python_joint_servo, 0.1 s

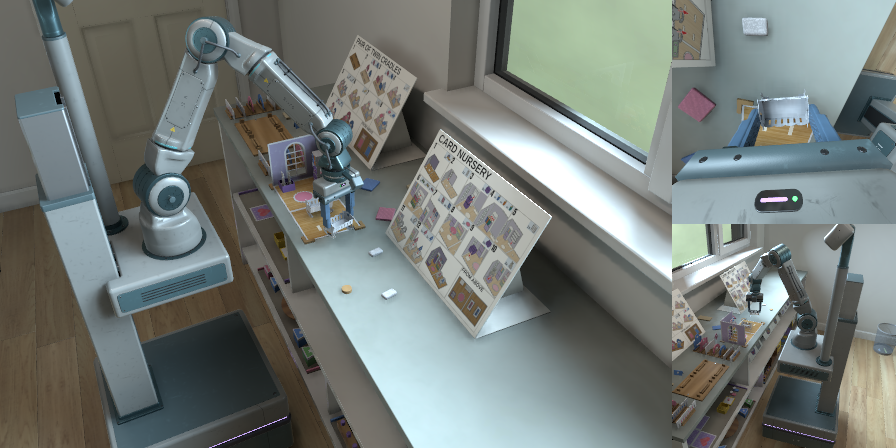R joints -9 24 -44 117 24 48 28, 444 -190 792, 0 2 -100, -97 -24 -1, 62. Torso joints 342. Base. Camera -83 -1432 1710, 32 76 -57, 91 -42 -5
arm.servo_j([-0.162, 0.425, -0.764, 2.041, 0.419, 0.838, 0.482])
arm.gripper.move(0.062)
torso.move(0.342)
base.move(0.000, 0.000, 0.000)

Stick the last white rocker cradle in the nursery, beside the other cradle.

arm.servo_j([-0.302, 0.399, -0.804, 2.104, 0.427, 0.804, 0.726])
arm.gripper.move(0.060)
